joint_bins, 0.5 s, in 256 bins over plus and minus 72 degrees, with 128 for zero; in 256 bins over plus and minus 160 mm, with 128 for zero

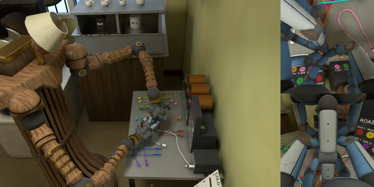R joints 32 61 -114 106 -59 -22 -109, 623 240 128, 43 90 -5, 62 -34 -70, 19, tips 0 -19 179, 20 0 179, 0 20 179, -20 0 179. L joints 50 94 -103 115 78 -84 41, 637 270 134, 9 19 -98, -90 43 0, 0, tips 0 9 163, 115 0 177, 0 -8 162, -115 0 178. Torso joints 350. Base. Camera 921 -841 1328, -27 72 -64, 95 32 -5

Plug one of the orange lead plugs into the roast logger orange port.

127 128 129 127 129 128 128 0 128 131 127 123 128 126 128 123 126 133 128 126 128 128 128 128 128 128 128 0 128 126 127 128 128 128 128 130 125 127 128 127 128 128 128 128
